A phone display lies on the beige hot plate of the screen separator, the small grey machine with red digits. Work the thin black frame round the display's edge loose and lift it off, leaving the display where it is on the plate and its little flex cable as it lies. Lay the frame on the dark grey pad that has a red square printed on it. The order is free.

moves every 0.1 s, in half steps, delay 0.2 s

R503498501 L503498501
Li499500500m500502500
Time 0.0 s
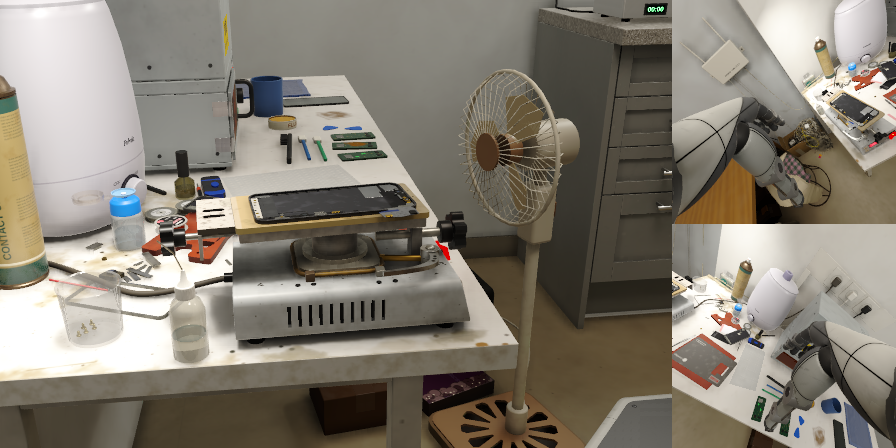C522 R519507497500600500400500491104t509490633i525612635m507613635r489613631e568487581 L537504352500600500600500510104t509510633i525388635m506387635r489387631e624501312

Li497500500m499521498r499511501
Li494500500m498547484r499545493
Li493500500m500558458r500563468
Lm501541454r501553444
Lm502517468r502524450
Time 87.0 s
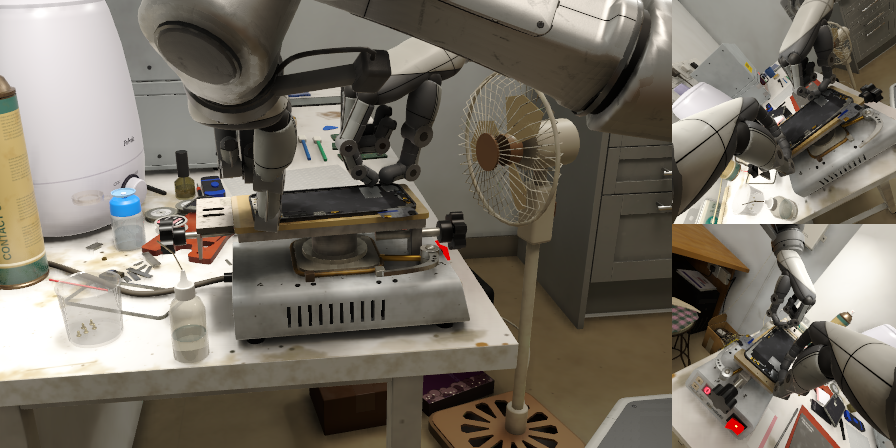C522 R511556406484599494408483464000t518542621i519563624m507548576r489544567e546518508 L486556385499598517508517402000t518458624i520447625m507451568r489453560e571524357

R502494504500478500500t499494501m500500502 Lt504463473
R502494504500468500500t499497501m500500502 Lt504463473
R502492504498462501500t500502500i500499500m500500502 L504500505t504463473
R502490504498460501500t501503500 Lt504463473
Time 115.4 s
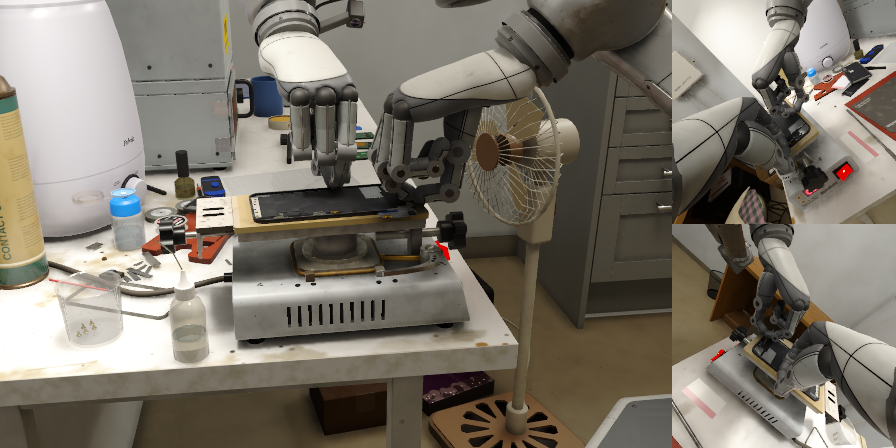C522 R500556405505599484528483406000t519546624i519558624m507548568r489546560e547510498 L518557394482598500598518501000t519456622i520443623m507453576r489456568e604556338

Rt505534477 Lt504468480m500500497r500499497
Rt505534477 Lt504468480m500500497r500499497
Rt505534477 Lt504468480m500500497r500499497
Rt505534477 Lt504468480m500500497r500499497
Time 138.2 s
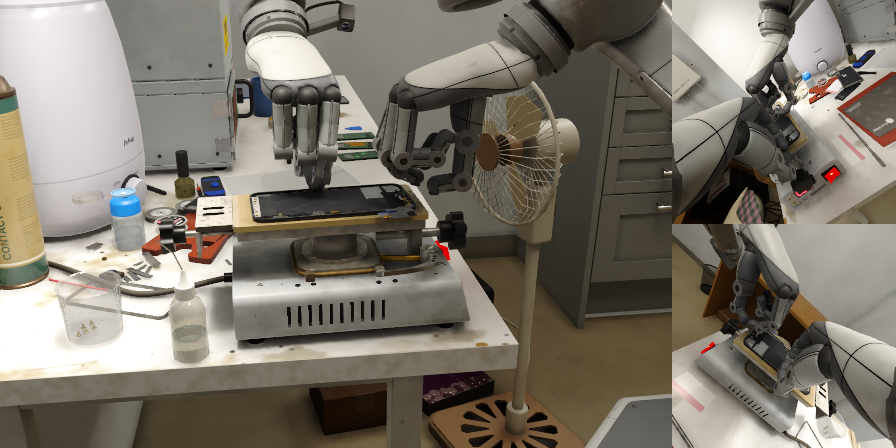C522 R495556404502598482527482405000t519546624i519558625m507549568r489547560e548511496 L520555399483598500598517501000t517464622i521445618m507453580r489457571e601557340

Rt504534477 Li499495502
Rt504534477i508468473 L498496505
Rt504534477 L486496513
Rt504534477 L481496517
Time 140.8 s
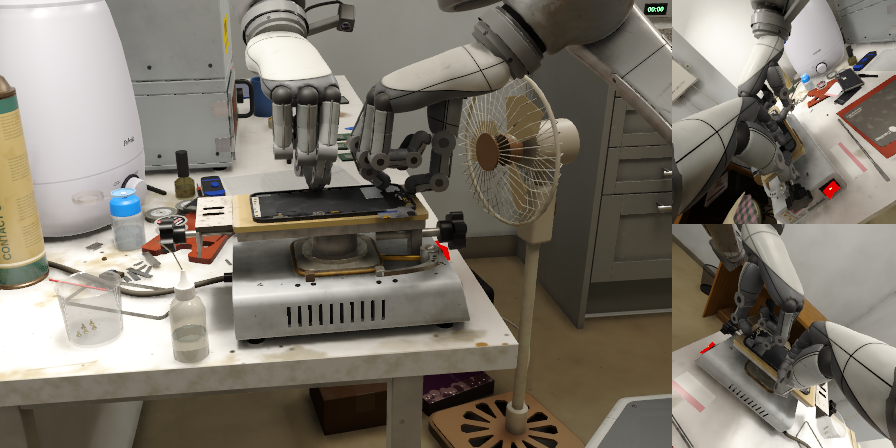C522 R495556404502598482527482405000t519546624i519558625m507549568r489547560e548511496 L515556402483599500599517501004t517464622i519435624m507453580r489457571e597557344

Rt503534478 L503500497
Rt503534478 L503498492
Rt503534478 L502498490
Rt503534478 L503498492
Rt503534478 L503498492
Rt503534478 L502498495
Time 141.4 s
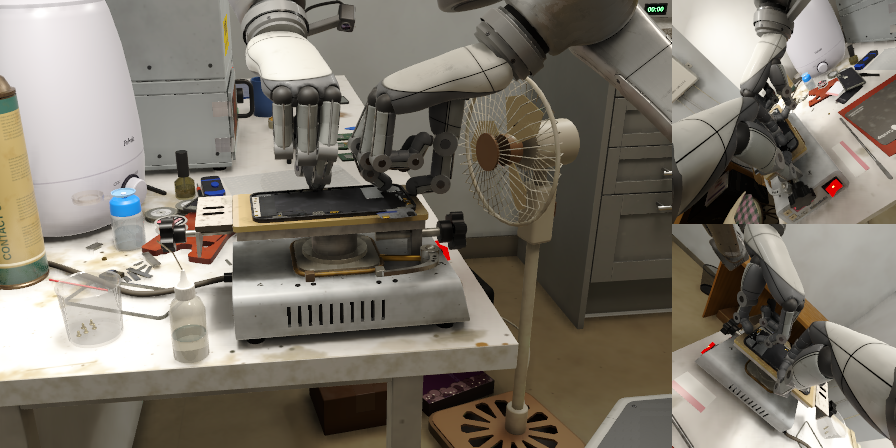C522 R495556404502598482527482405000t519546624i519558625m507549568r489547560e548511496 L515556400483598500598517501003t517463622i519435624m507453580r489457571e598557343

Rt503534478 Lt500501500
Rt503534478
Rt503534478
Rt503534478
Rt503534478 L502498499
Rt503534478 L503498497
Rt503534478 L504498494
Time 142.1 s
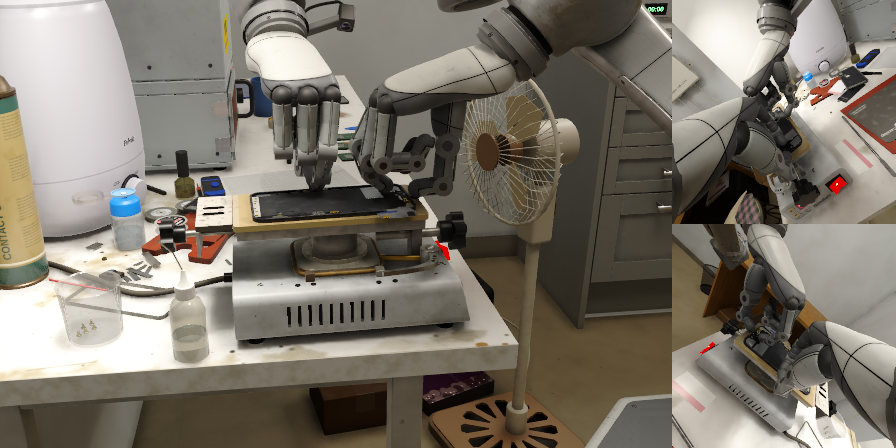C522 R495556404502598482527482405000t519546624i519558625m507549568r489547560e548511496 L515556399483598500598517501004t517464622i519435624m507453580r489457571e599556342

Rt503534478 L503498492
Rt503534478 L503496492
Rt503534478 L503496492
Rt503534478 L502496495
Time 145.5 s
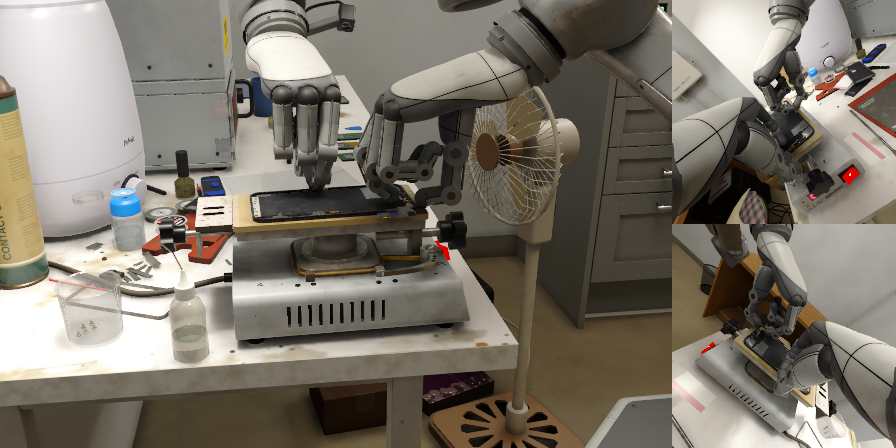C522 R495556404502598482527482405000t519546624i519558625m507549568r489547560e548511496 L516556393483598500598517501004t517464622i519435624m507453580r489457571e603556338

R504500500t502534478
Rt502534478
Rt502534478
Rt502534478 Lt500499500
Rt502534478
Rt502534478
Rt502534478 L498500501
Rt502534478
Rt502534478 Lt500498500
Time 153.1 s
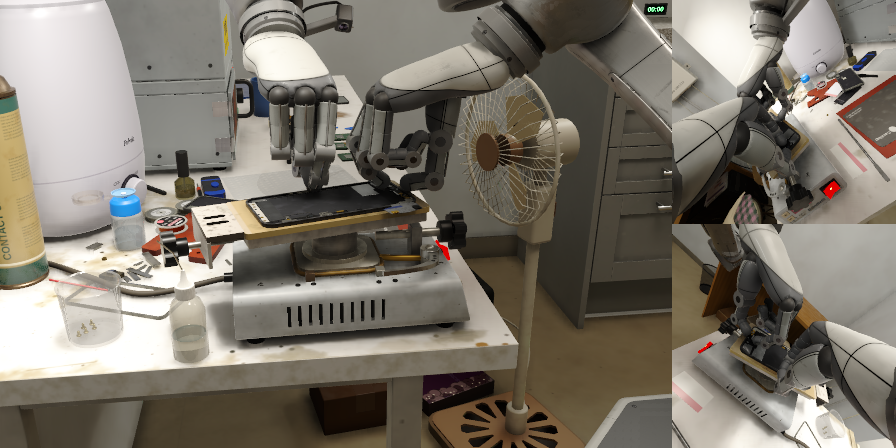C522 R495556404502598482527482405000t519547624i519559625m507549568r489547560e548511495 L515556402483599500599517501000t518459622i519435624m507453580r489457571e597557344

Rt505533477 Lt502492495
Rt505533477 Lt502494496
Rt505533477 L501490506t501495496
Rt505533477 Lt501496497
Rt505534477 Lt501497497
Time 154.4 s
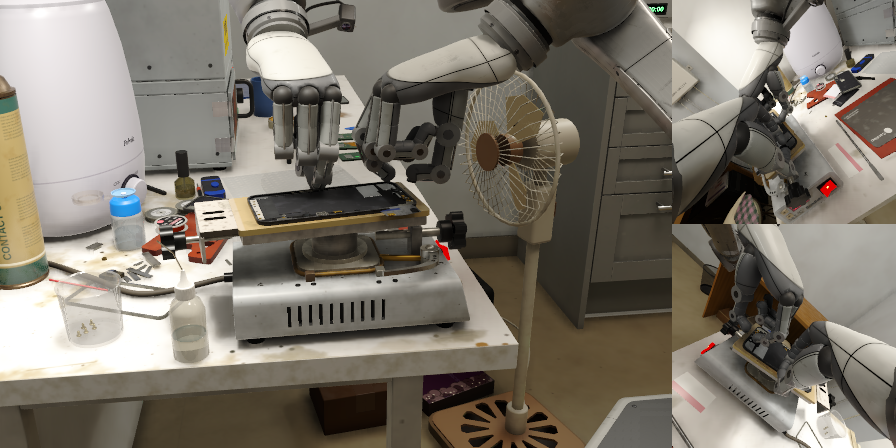C522 R495556404502598482527482405000t519547624i519559625m507549568r489547560e548511496 L516555403483598500598517501000t518460620i519434624m507453580r489457571e597557344

Rt505534477 L501492502
Rt505534477
Rt505533477
Rt505533477
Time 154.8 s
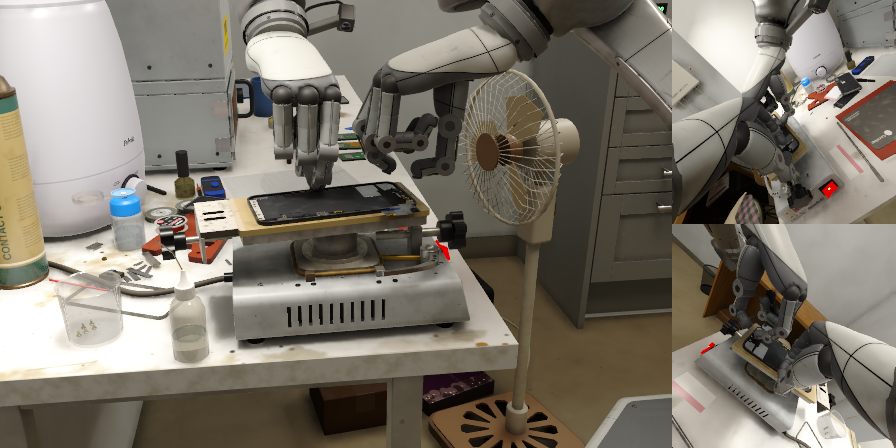C522 R495556404502598482527482405000t519547624i519559625m507549568r489547560e548511496 L516553403483598500598517501004t517464622i519435624m507453580r489457571e596555344

Rt505534477
R505500502t505534477
R506500504t505534477
R508500503t505533477
Rt505533477
R508500503t505534477
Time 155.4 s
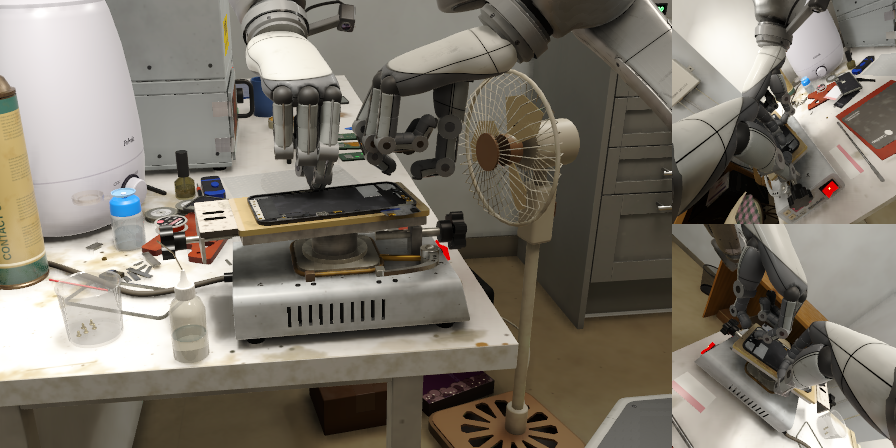C522 R496556404502598482527482405000t519547624i519559625m507549568r489547560e548511496 L516553403483598500598517501004t517464622i519435624m507453580r489457571e596555344

Rt505534477i508468474
Rt505533477
R507500501t505533477
Rt505534477
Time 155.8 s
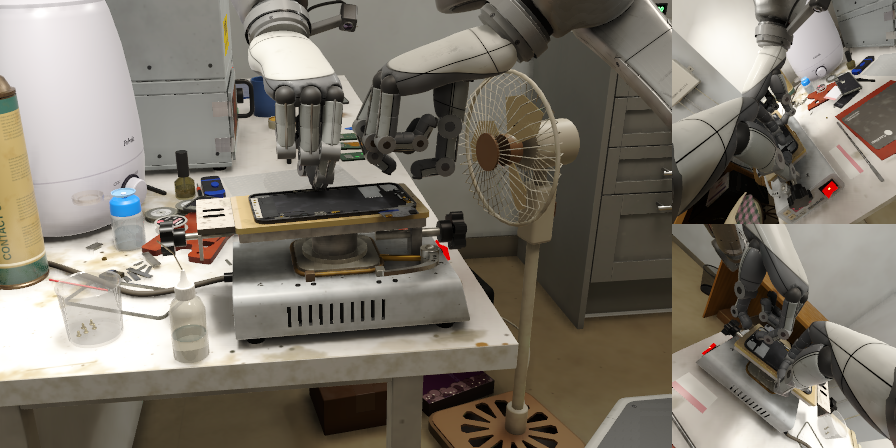C522 R496556404502598482527482405000t519547624i519559625m507549568r489547560e548512497 L516553403483598500598517501004t517464622i519435624m507453580r489457571e596555344

R505500502t505534477
Rt505534477
Rt505533477
Rt505533477 L503498497t500501500i500499500
Rt505533477 L504498485
Rt505534477 L506500473
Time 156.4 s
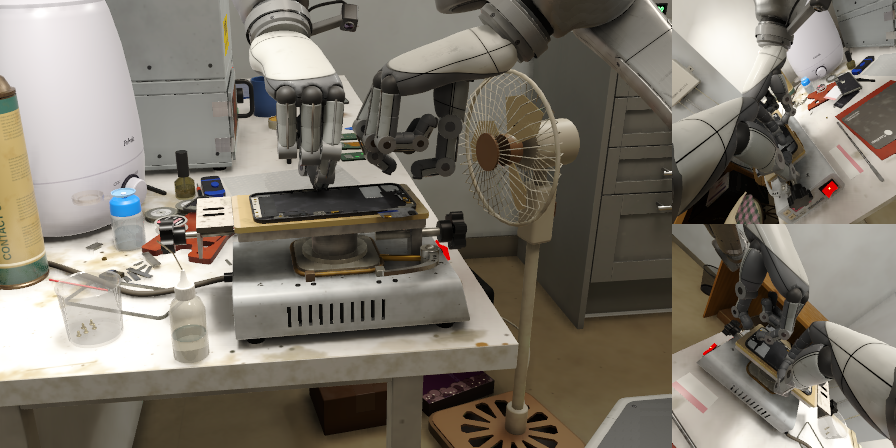C522 R496556404502598482527482405000t519547624i519559625m507549568r489547560e548512498 L516553403483598500598517501004t517464622i519435624m507453580r489457571e596555344

Rt505534477 L509502467
Rt505534477 L509504467
Rt505533477 L506504475
Rt505533477 L503506488
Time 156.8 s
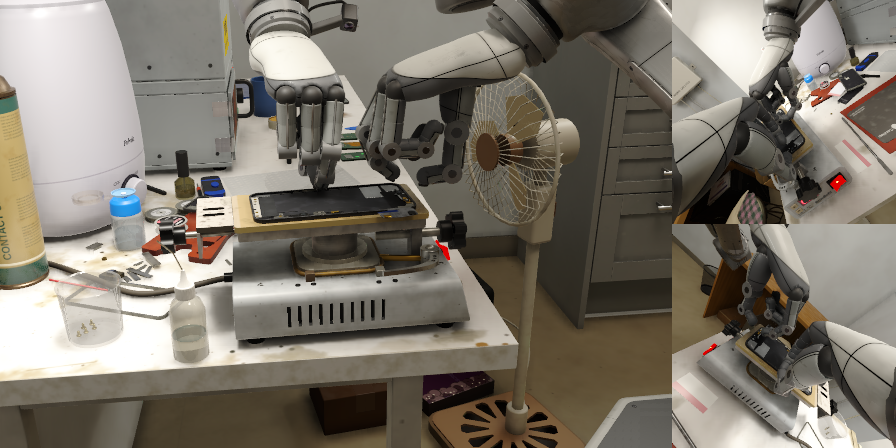C522 R496556404502598482527482405000t519547624i519559625m507549568r489547560e548512498 L517554398483598500598517501005t517465622i519434624m507453580r489457571e600555340

Rt505534477 L503508497
Rt505534477 L502510499
Rt505533477 L501508502
Rt505533477 L501504502
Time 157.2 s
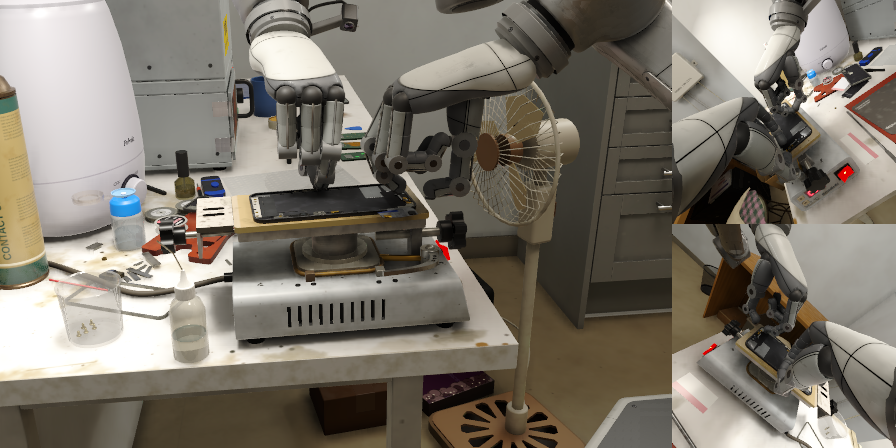C522 R496556404502598482527482405000t519547624i519559625m507549568r489547560e548512498 L518556394483598500598517501005t517465622i519434624m507453580r489457571e603556338

Rt505533477
Rt505533477
Rt505533477
Rt505533477
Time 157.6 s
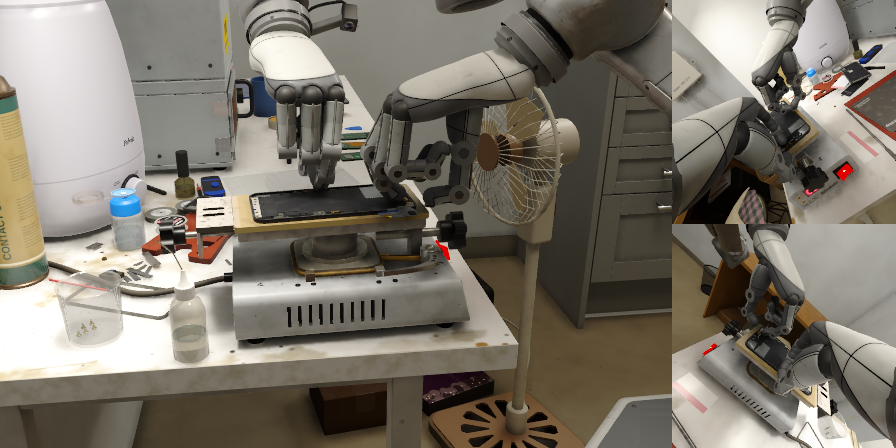C522 R496556404502598482527482405000t519547624i519559625m507549568r489547560e548512498 L518557394483598500598517501005t517465622i519434624m507453580r489457571e604556338

Rt505533477 Lt500497500i500503500
Rt505533477 Lt501495500i500505500
Rt505533477
Rt505533477 Lt501495500i501505500
Rt505533477 Lt501495500i501505500
Rt505533477 Lt501495500i501505500
Rt505533477 L503502501t501496500i500505500
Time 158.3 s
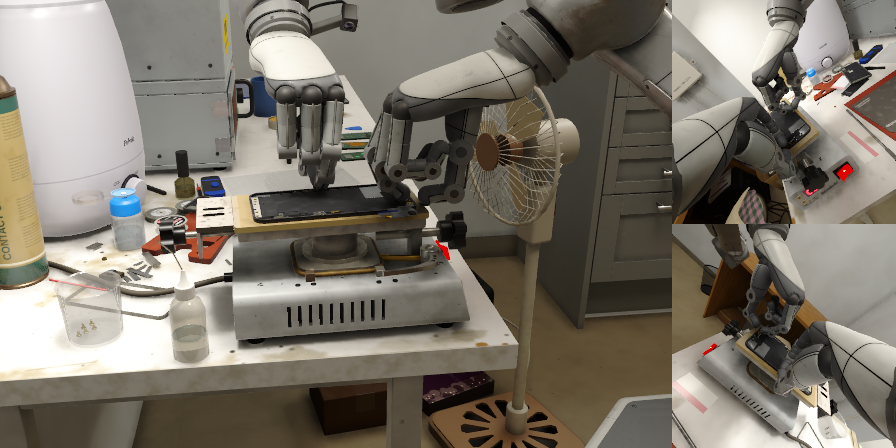C522 R496556404502598482527482405000t519547624i519559625m507549568r489547560e548512498 L518556394483598500598517501000t518460622i519438624m507453580r489457571e604556338

Rt505533477 Lt501494498i501506497
Rt505533477 L501504502t502484492i503515490m500500497r500499497
Rt505533477 Lt503474485i505524482r500500497
Rt505533477 Lt504469481i506527478m500500496r500500497
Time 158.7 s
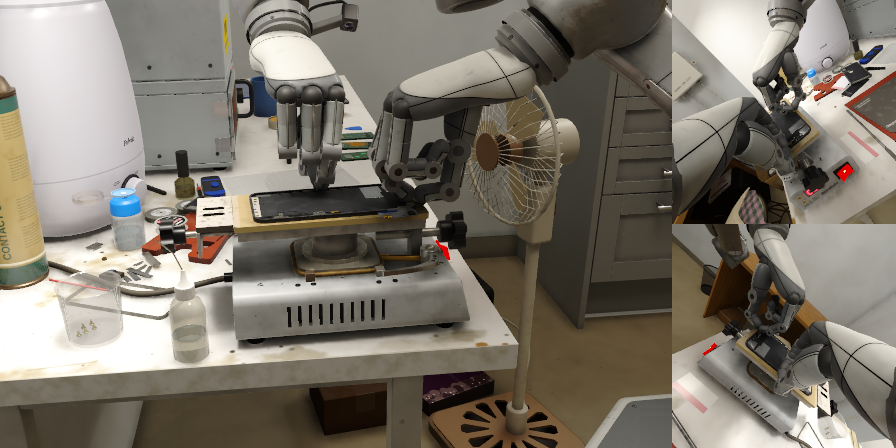C522 R496556404502598482527482405000t519547624i519559625m507549568r489547560e548512498 L518556394482598500598518501000t519456623i520443623m507453580r489457571e604556338

Rt505533477 L502502504t504468481i507528478m500500497r500500497
Rt505533477 Lt504468481m500500497r500500497
Rt505533477 Lt504469481m500500497r500499497
Rt505533477 L502504504t504469480m500500497r500499497
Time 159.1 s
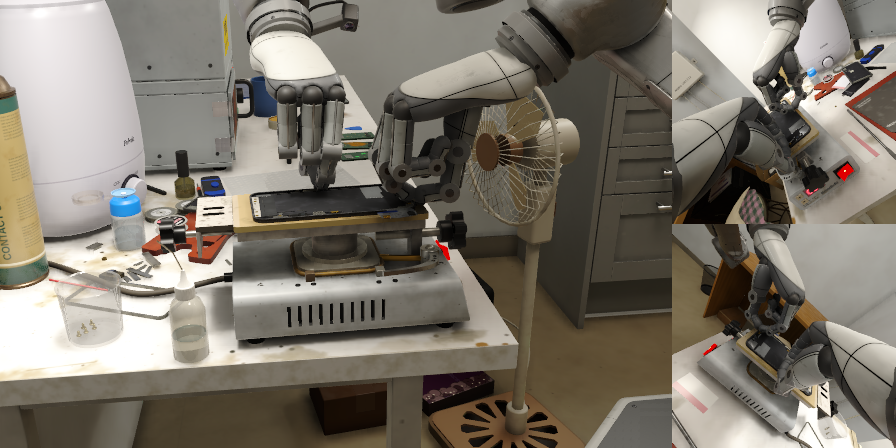C522 R496556404502598482527482405000t519547624i519559625m507549568r489547560e548512498 L518556394482598500598518501000t519456622i520443623m507453575r489456566e604556338

Rt505533477 Lt504469480m500500497r500499497
Rt505533477 Lt504469481m500500497r500499497
Rt505533477 Lt504469481m500500497
Rt505533477 Lt504469481m500499497r500499498
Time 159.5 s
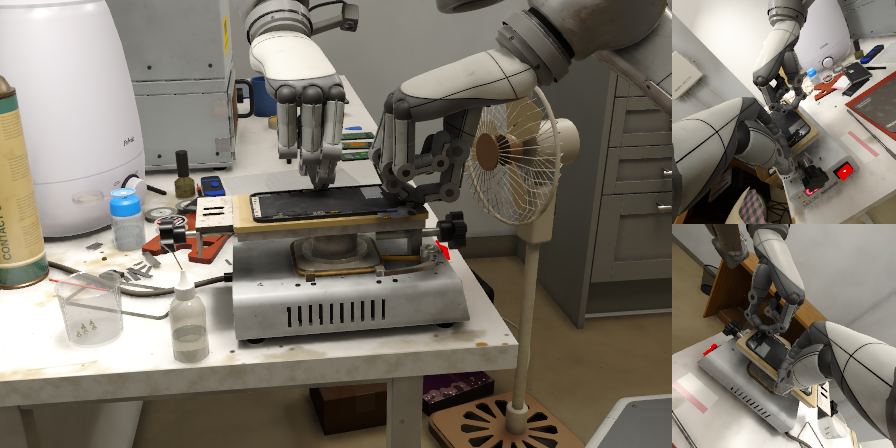C522 R496556404502598482527482405000t519547624i519559625m507549568r489547560e548512498 L518556394482598500598518501000t519455622i519443623m507453571r489455563e604556338

Rt505533477 Lt504469480r500499499
Rt505533477 Lt504469480
Rt505533477 L502502504t504469480
Rt504533477 Lt504469481
Rt504533477 Lt504469481
Rt504533477 L502504504t504469481
Rt504533477 Lt504469480
Rt504533477 Lt504469480
Rt504533477 Lt504469481
Rt504533477 Lt504469481
Rt504533477 Lt504469481
Rt504533478 Lt504469480
Rt504533478 Lt504469480
Rt504533478 Lt504469481
Rt504533478 Lt504469481
Rt504533478 Lt504469481
R503498503t504533478 Lt504469480
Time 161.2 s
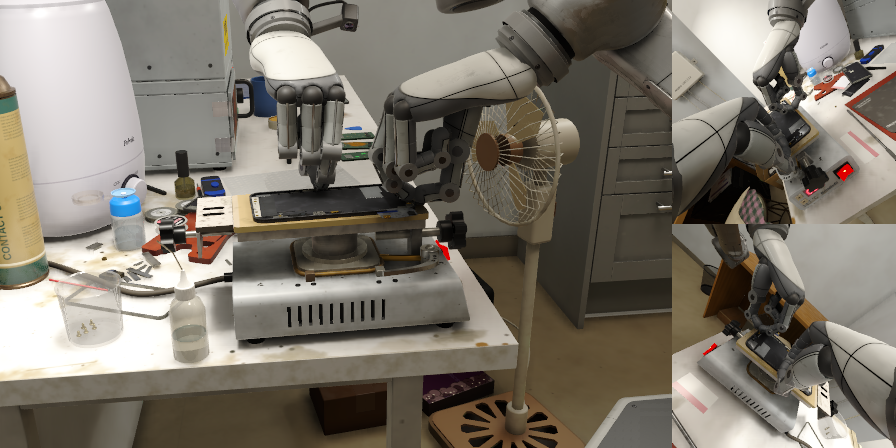C522 R496556404502598482527482405000t519547624i519559625m507549568r489547560e548512498 L518556394482598500598518501000t519455622i519443623m507452568r489454560e604556338

Rt504533478 Lt504469480
Rt504533478 Lt504469481
Rt504533478 L502502504t504469481
Rt504533478 Lt504469481
Rt504533478 Lt504469480
Rt504533478 Lt504469480
Rt507532478 Lt504469480
Rt506526483i507473480 Lt504469481
Rt502510495i502490494 Lt504469481
Rt500498500i500502500 Lt504469481
Rt500498500i500503500 Lt504469481
Rt499495500i500504500m500500502r500499502 Lt504469481
Rt499493499i500505500m500499506r500499505 Lt504469481
Rt499491499i499507499m500499506r500499505 Lt504469481
Rt499492499i499507499m499500506r500499506 Lt504469481
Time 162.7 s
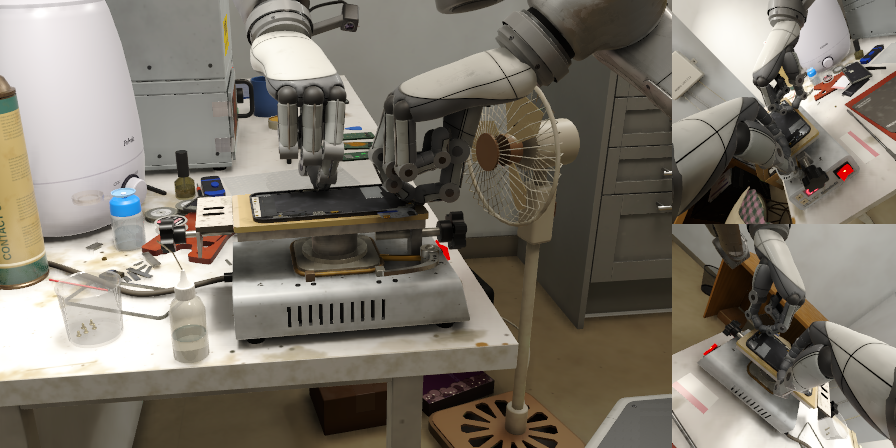C522 R497556404502598482527482405000t519544623i519561625m507549568r489547560e548512498 L518556394482598500598518501000t519455622i519443623m507452568r489454560e604556338

Ri499504500m499500506r500499505 Lt504469481
Ri499500500m500499506r500499505 Lt504469481
Ri500498500m500500502r500498504 Lt504469481
Rm500500502 Lt504469481
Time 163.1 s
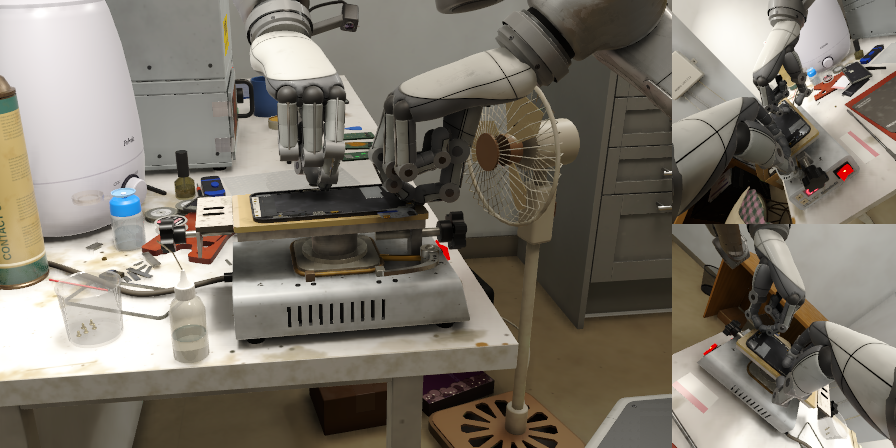C522 R496556404502598482527482405008t517535622i518569624m507548576r489545568e548512498 L518556394482598500598518501000t519455622i519443623m507452568r489454560e604556338

Rt500501500 Lt504469481
Lt504469481
Lt504469481
Lt504469481
R503496503 Lt504469481
R503494501500502500500 Lt504469481
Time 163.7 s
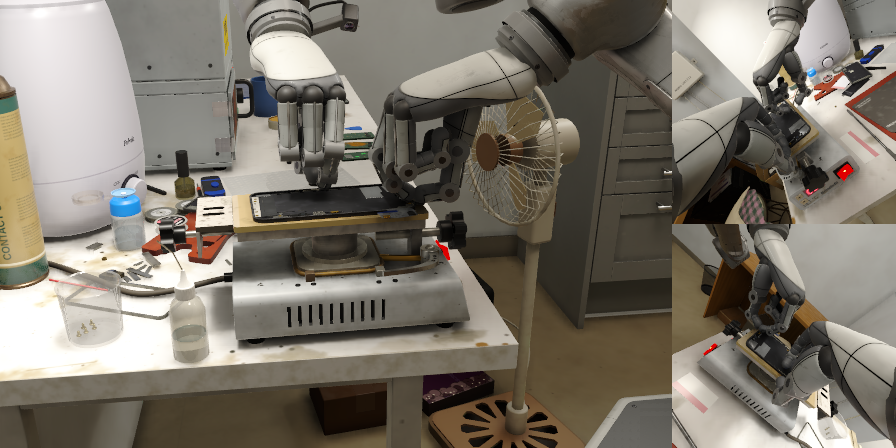C522 R496556404502598482527482405006t517535622i518568624m507547580r489543571e548512498 L518556394482598500598518501000t519455622i519443623m507452568r489454560e604556338

R501494493499510498500 Lt504469481
R498496486498520496500 Lt504469481
R496498486498526496500 Lt504469481
R496500491498524496500 Lt504469481
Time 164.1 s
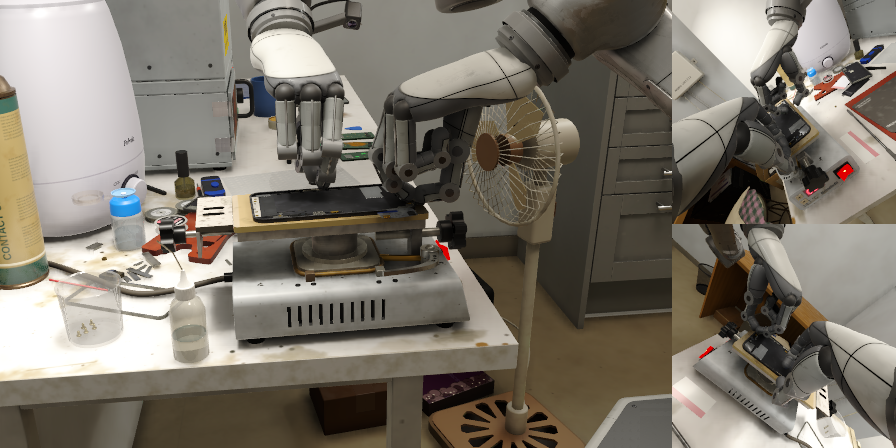C522 R496556403502598482522482404006t517535622i518568624m507547580r489543571e548512498 L518556394482598500598518501000t519455622i519443623m507452568r489454560e604556338

R498502496499516498500 Lt504469481
R500502500 Lt504469481
R501502502 Lt504469481
R501502502 Lt504469481i507529477
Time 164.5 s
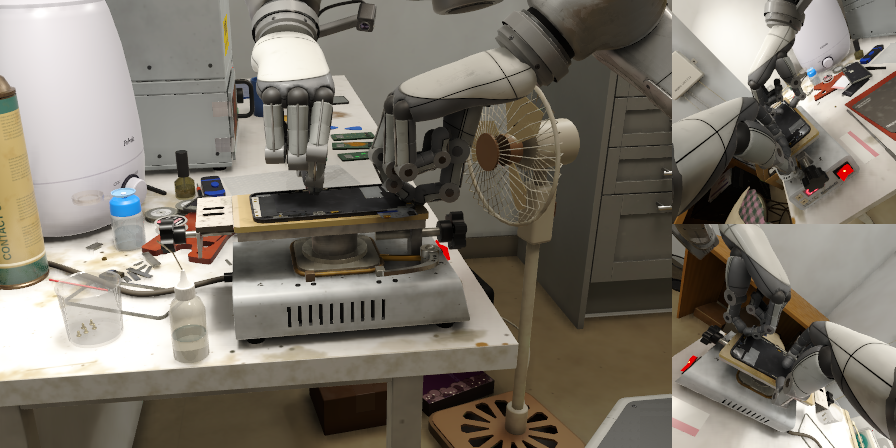C522 R495556401502598481507481402007t517534622i518568624m507547580r489543571e547513501 L518556394482598500598518501000t519455622i519443623m507452568r489454560e604556338

R503502501t500501500 Lt504469481
Lt504469481
Lt504469481
Lt504469481
Rt500502500 Lt504469481
R503500501 Lt503469481
R502500499 Lt503469481
R501500497 Lt503469481
R498500496 Lt503469481
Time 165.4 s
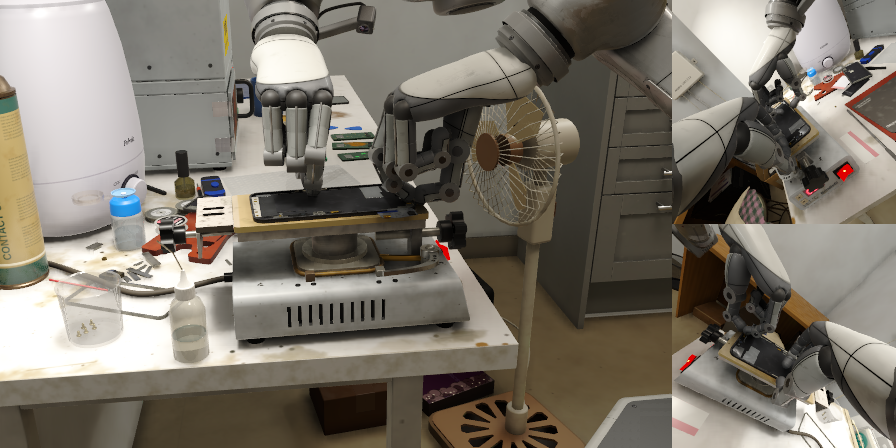C522 R495556401501598481507481402007t517534622i518568624m507547580r489543571e547513500 L518556394482598500598518501000t519455622i519443623m507452568r489454560e604556338

Lt503469481
Lt503469481
Rt501503500 Lt503469481
Rt501504500 Lt503469481
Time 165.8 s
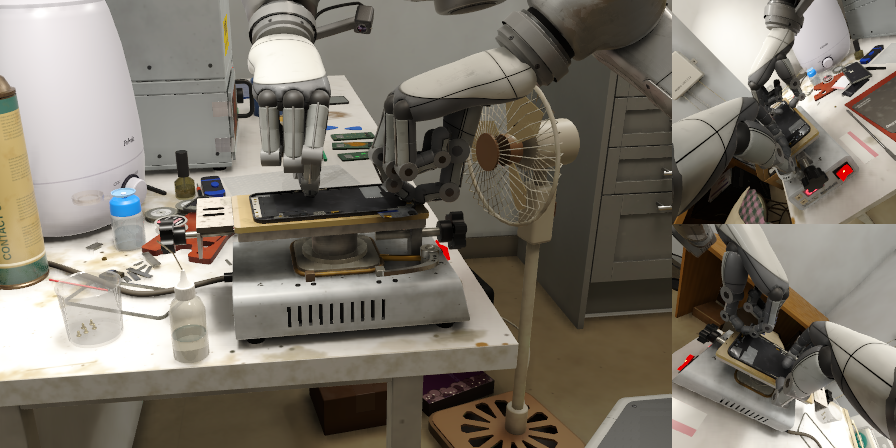C522 R494556401502598481507481402008t517534622i518568624m507547580r489543571e547513499 L518556394482598500598518502000t519455622i519443623m507452568r489454560e604556338

Lt503469481
R499500498 Lt503469481
R497500497 Lt503469481
R496500495t501504499 Lt503469481
R494500496t501505499 Lt503469481
R494500496 Lt503469481
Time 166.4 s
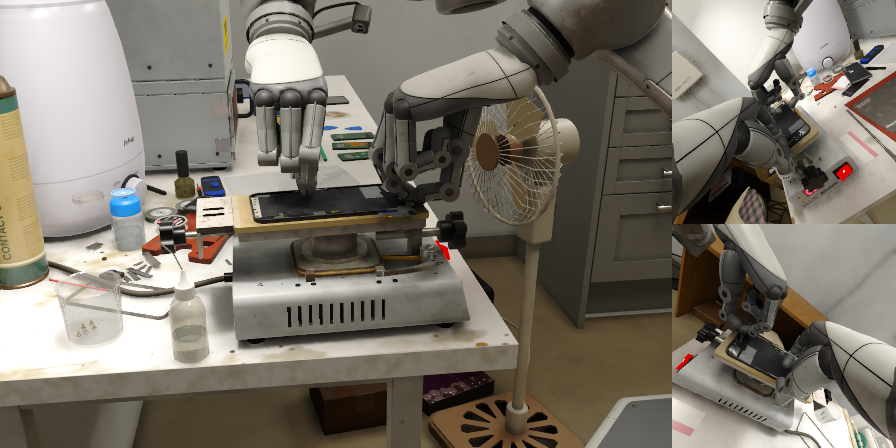C522 R493556400502598481507481402007t517534623i518568624m507547580r489543571e548513498 L518556394482598500598518502000t519455622i519443623m507452568r489454560e604556338

R497500497 Lt503469481
R499500498 Lt503469481
Rt501506499 Lt503469481
Lt503469481
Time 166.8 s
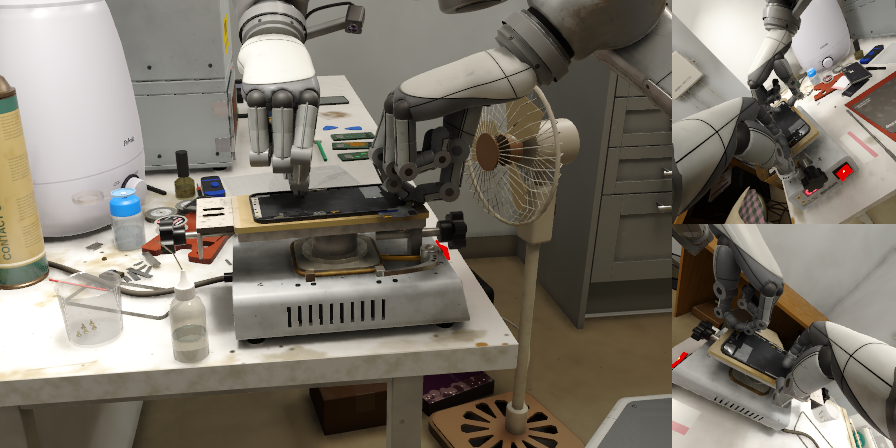C522 R492556400502598481507481402007t517534623i518568624m507547580r489543571e548512495 L518556394482598500598518502000t519455622i519443623m507452568r489454560e604556338

Lt503469481
Lt503469481
R499500498t501507498 Lt503469481
R497500497 Lt503469481
R497500497 Lt503469481
R495500498 Lt503469481
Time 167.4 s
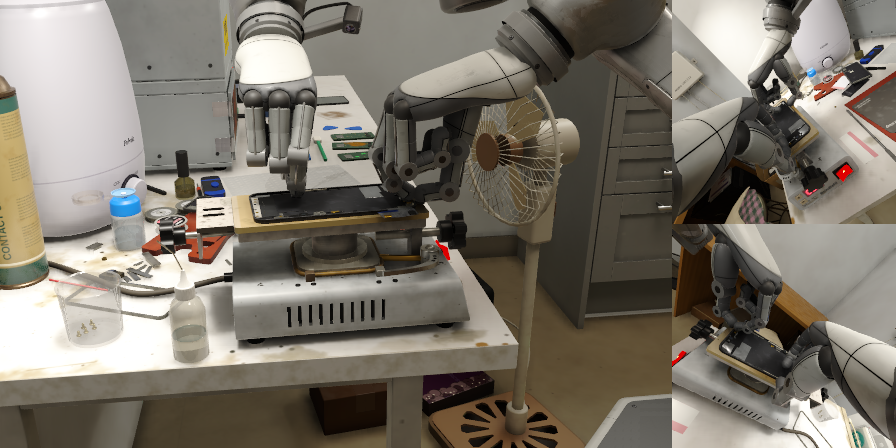C522 R491556400502598481507481402007t517534622i518568624m507547580r489543571e549512494 L518556394482598500598518502000t519455622i519443623m507452568r489454560e604556338

R495500498 Lt503469481
R497498497t501506499 Lt503469481
Lt503469481
Lt503469481
